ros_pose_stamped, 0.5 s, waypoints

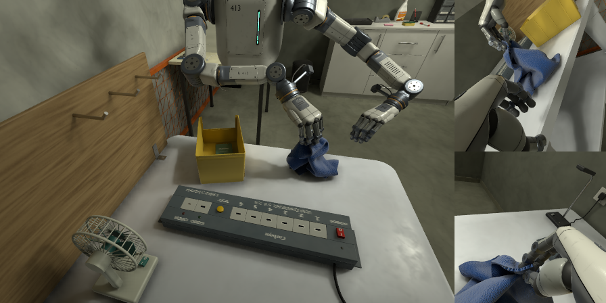R 353 267 860, -1 30 -95, 77 61 19, 0, tips 13 44 123, 25 51 124, 4 60 128, -13 51 122, -28 51 110. L 194 452 781, 26 -23 -94, -59 73 -34, 42, tips 15 -18 125, 21 -75 125, 4 -76 126, -13 -75 122, -28 -78 110. Camera 959 167 1259, -75 -22 -62, -25 97 -3
right_pose: {position: {x: 0.3527, y: 0.2673, z: 0.8602}, orientation: {x: -0.418, y: -0.895, z: -0.137, w: 0.069}}
right_gripper: {position: 0.0000}
right_thumb: {thumb_x: 0.0126, thumb_y: 0.0437, thumb_z: 0.1226}
right_index: {index_x: 0.0245, index_y: 0.0512, index_z: 0.1243}
right_middle: {middle_x: 0.0042, middle_y: 0.0601, middle_z: 0.1276}
right_ring: {ring_x: -0.0128, ring_y: 0.0506, ring_z: 0.1219}
right_little: {little_x: -0.0281, little_y: 0.0511, little_z: 0.1096}
left_pose: {position: {x: 0.1944, y: 0.4516, z: 0.7807}, orientation: {x: -0.333, y: 0.927, z: -0.152, w: 0.083}}
left_gripper: {position: 0.0425}
left_thumb: {thumb_x: 0.0147, thumb_y: -0.0183, thumb_z: 0.1248}
left_index: {index_x: 0.0211, index_y: -0.0754, index_z: 0.1250}
left_middle: {middle_x: 0.0044, middle_y: -0.0760, middle_z: 0.1256}
left_ring: {ring_x: -0.0127, ring_y: -0.0754, ring_z: 0.1221}
left_little: {little_x: -0.0275, little_y: -0.0775, little_z: 0.1096}

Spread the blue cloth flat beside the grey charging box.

right_pose: {position: {x: 0.3526, y: 0.2674, z: 0.8633}, orientation: {x: -0.417, y: -0.896, z: -0.137, w: 0.070}}
right_thumb: {thumb_x: 0.0189, thumb_y: 0.0707, thumb_z: 0.1086}
right_index: {index_x: 0.0199, index_y: 0.0386, index_z: 0.1183}
right_middle: {middle_x: 0.0050, middle_y: 0.0440, middle_z: 0.1205}
right_ring: {ring_x: -0.0126, ring_y: 0.0493, ring_z: 0.1215}
right_little: {little_x: -0.0280, little_y: 0.0510, little_z: 0.1095}
left_thumb: {thumb_x: 0.0140, thumb_y: -0.0173, thumb_z: 0.1239}
left_middle: {middle_x: 0.0044, middle_y: -0.0759, middle_z: 0.1256}
left_little: {little_x: -0.0272, little_y: -0.0771, little_z: 0.1097}
